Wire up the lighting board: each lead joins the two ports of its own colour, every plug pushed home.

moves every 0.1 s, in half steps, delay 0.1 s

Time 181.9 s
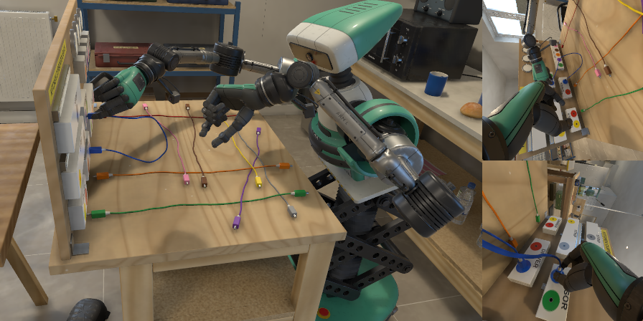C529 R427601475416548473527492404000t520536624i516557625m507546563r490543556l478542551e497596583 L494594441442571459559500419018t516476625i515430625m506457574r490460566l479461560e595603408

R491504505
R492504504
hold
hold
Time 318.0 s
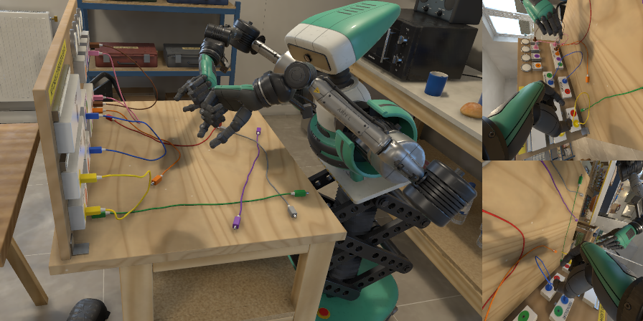C529 R474606507429557459562524426019t515523624i515570625m507544574r490540566l479539560e508587623 L493594441443571459559500419018t515477624i515430625m506457574r490460566l479461559e599597409

R514518394495476486500
R504524394495474486500
R488532397494474488500
R475538402494476488500e466548403
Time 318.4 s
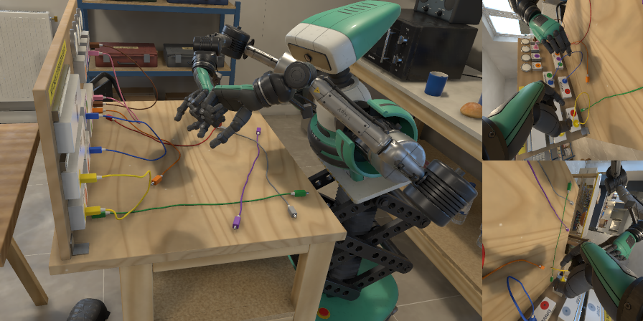C529 R475611486443563446576516437019t515523624i515570625m507544574r490540566l479539560e500591604 L493594441443571459559500419018t515477624i515430625m506457574r490460566l479461559e599597409

R459546413494476488500e475552402
R449550425497474488500e483558398
R446558446497474488500e491558407
R453558463498474486500e501552417
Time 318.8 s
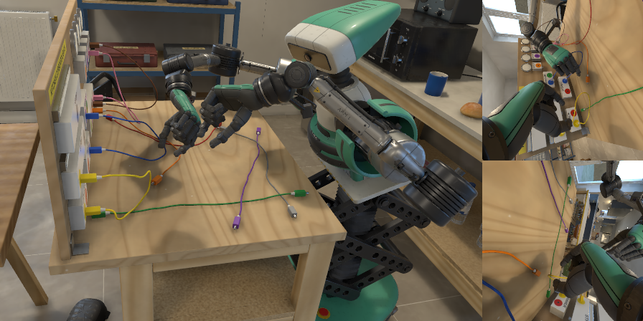C529 R468620471458566437586508450019t515523624i515570625m507544574r490540566l479539560e496599589 L493594441443571459559500419018t515477624i515430625m506457574r490460566l479461559e599597409

R466546481496480489500
R483530492498484493500
R494516501500492497500
hold
